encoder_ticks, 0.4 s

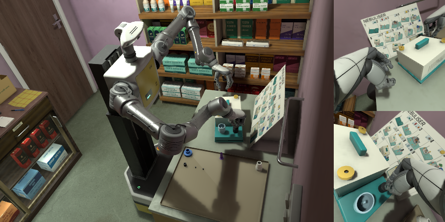R joints 78 47 -91 116 45 -47 60, 604 -11 87, 0 0 -100, 72 69 0, 0, tips 18 44 133, 17 58 136, 7 48 68, -11 46 60. L joints 42 99 -83 141 -2 -30 116, 461 289 110, 9 -36 -93, -99 3 -11, 31, tips 15 -27 134, 26 -74 135, 7 -74 135, -11 -44 71. Torso joints 664. Base. Camera 832 -1061 1168, -39 65 -65, 91 37 -18
2938,2587,1012,3372,2564,1509,2735,0,18,44,133,17,58,136,7,48,68,-11,46,60,2528,3179,1103,3656,2025,1712,3366,31,15,-27,134,26,-74,135,7,-74,135,-11,-44,71,664,0,0,2048

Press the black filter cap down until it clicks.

2949,2598,1020,3392,2576,1495,2738,1,16,36,134,17,65,136,7,47,75,-11,44,67,2526,3184,1104,3662,2021,1711,3369,31,15,-27,134,26,-74,135,7,-74,135,-11,-44,71,664,0,0,2048
